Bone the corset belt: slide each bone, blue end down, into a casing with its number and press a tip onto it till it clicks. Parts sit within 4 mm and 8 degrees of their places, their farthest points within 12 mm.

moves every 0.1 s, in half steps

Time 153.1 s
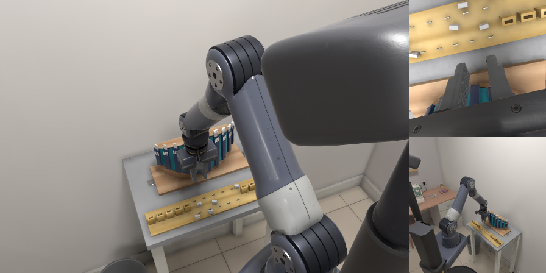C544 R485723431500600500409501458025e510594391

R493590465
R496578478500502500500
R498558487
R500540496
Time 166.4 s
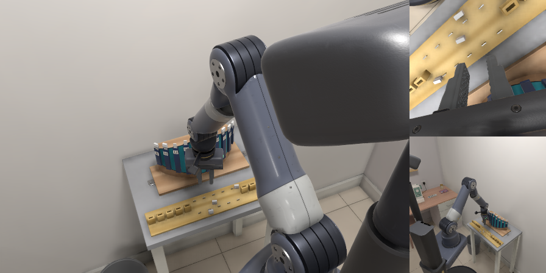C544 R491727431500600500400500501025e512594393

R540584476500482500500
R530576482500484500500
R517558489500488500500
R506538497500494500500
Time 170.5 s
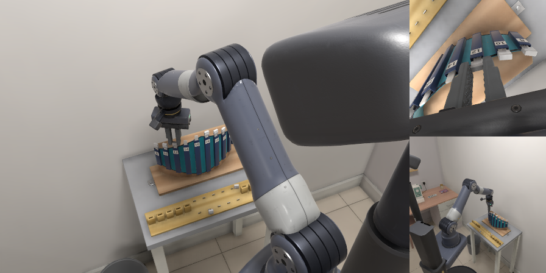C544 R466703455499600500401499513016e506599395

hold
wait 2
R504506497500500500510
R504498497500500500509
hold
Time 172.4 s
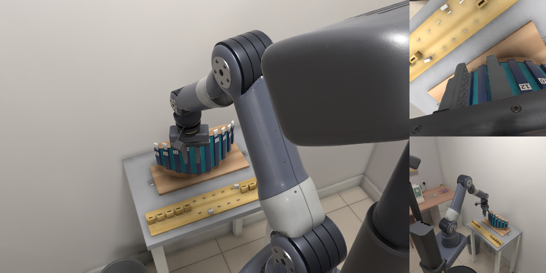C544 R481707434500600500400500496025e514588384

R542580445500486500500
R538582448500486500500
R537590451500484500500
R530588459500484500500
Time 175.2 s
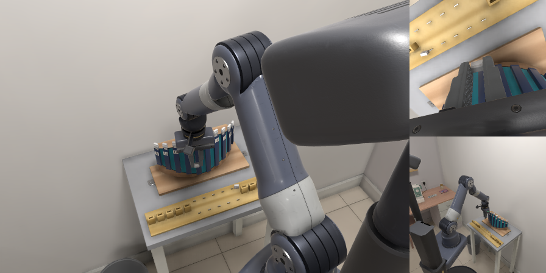C544 R482707439500600500401500484016e514589387

R465428567500508500500
R467440564500508500500
R475460548500510500500
R486480531500508500500
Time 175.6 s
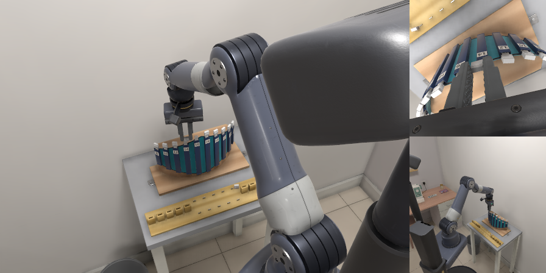C544 R475695452500600500400500491016e512592390

R493492517
R498498504502502501500
hold
hold
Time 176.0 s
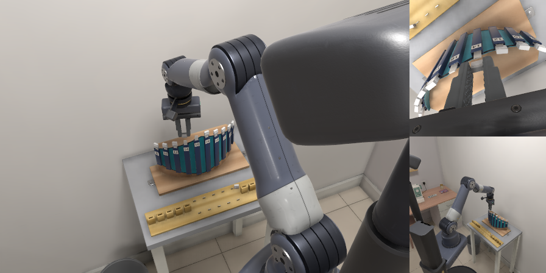C544 R474693454500600500400500493016e512593391

R503508499
R503514499498500499500
R504518497
R501516498
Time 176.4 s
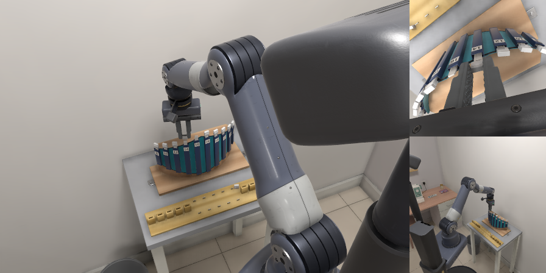C544 R474696454500600500400500493016e511594392

R501518498
R501518498
R503518499
R503514499
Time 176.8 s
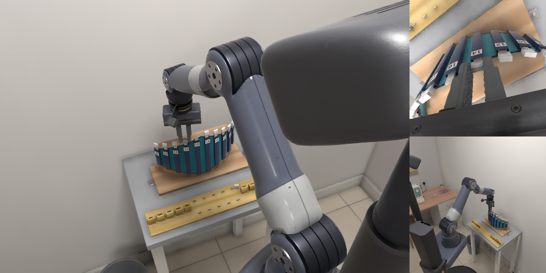C544 R474700454500600500400500493016e511595393

hold
R502512496
hold
hold
R501504498498500499510
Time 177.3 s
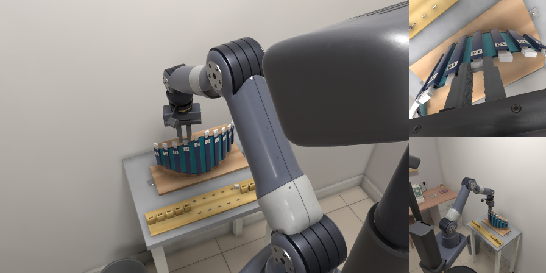C544 R474700454500600500400500493016e511595393

R501498498498500499509
R501496498500500500500
R503494499
hold
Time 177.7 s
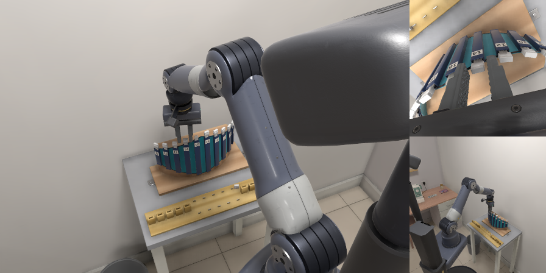C544 R474700454500600500400500493025e511595393

R502496501
R501488498
R504474497
R519452494
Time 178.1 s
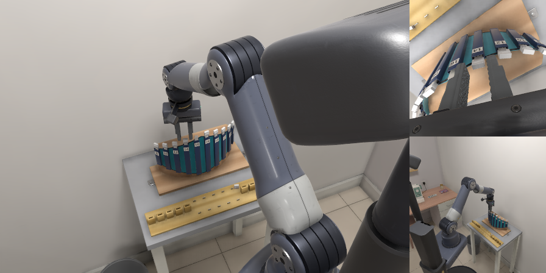C544 R475696454500600500400500493025e511594392

R539440491
R565466484
R581512479500498500500
R587548480
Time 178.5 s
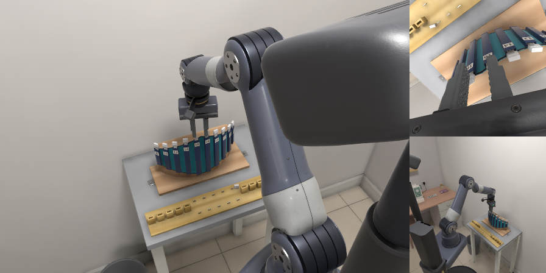C544 R489693451500600500400500492025e519588387

R583568480
R575580481
R567584483500498500500
R559586486
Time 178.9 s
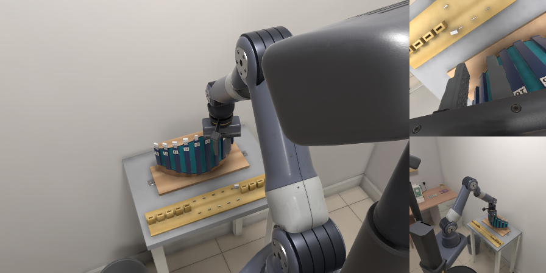C544 R505710447500600500400500491025e524589392

R553592485
R545596487
R539600491
R528592494
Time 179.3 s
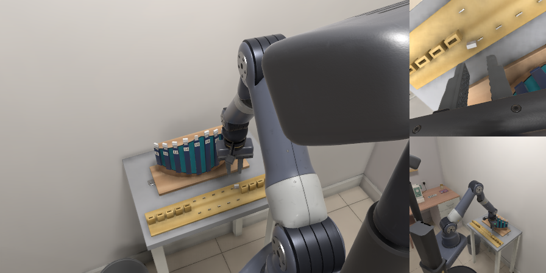C544 R514732445500600500400500491025e525598403

R516580495
R508558497502498501500
R503538499
R501526498
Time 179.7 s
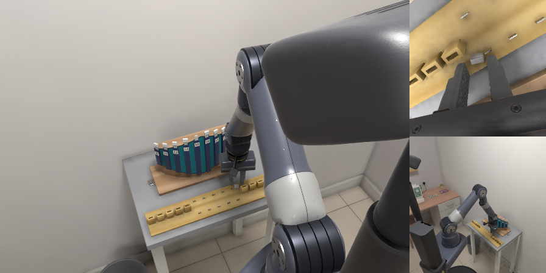C544 R516743445500600500400500490025e525607410

R501522498
R500512500
hold
hold
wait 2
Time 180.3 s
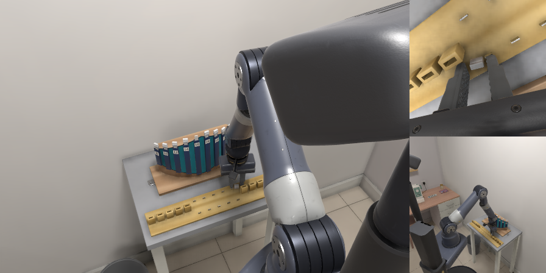C544 R515746445500600500400500490025e524610412

R501498498500500500475
hold
hold
hold
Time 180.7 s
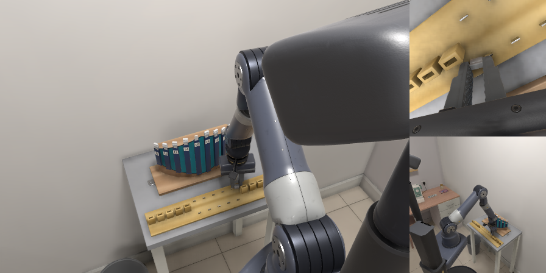C544 R515746445500600500400500490016e524610412

R500490500
R500476500
R496454500
R488428501500496500500
